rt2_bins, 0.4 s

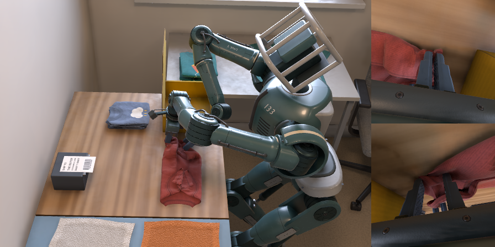R 381 -83 21, 59 -2 -81, 2 100 -1, 31. L 455 -87 42, 18 -5 -98, -2 -100 5, 5. Base. Camera 432 1168 1220, -3 -75 -66, -100 1 3

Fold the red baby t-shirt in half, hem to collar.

0 128 128 126 128 128 128 184 128 128 128 128 128 128 240 128 128 128
